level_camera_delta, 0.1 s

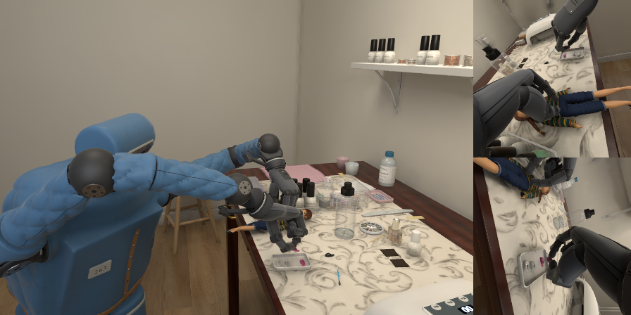R 138 460 773, 39 87 -29, 72 -9 69, 0, tips 17 36 107, 25 56 110, 6 45 64, -14 43 56. L 120 465 981, -17 98 -12, -65 -2 76, 1, tips 17 -34 123, 24 -58 124, 6 -44 66, -13 -42 59. Camera 502, 0 28 96, 100 1 0

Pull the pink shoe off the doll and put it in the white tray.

R507510494498509499500t502511493i499491495m500500500r500500500 L500503500500500500499t500495499i500501500m500500500r500500500
